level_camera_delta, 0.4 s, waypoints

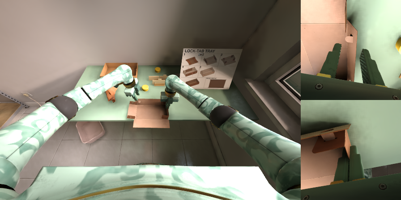R 119 598 369, -2 99 -17, 100 1 -2, 0. L -91 534 413, 20 98 4, 22 -8 97, 33. Base. Head 0 54. Camera 1393, 0 81 58, 100 0 0

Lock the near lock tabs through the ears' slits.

R500500500500500500501 L513508507490476491500 B500500500
